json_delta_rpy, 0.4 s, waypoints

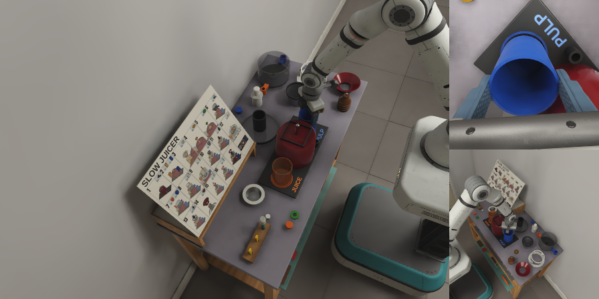R 528 -37 116, 0 -1 -100, -74 67 0, 72. Camera 349 774 1177, 33 -43 -84, -89 -45 -12

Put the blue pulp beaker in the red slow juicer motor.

{"arm": {"position": {"x": 0.0, "y": -0.1, "z": -14.2}, "grip": 0.61}}
